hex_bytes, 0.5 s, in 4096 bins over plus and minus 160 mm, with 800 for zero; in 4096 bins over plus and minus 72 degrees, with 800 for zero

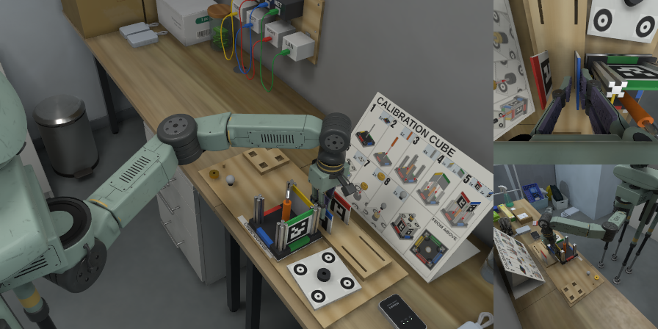R 204 895 803, 0 100 0, -84 0 -54, 14. Base. Camera 985, 1 68 73, 100 -1 0

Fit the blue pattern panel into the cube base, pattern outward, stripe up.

8007FE81C800800800FFF800800800
